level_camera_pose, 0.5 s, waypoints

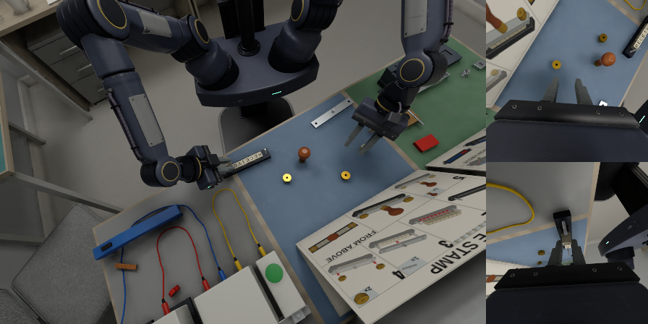R -120 644 264, 54 76 35, -40 -14 91, 17. L 236 607 287, -35 88 -31, -81 -11 58, 32. Camera 705, -11 92 38, 99 12 0
R470661316554576535460486591017 L559652322465588469419489558032

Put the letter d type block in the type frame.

R470664316554576535460486591010 L559652322465588469419488558032
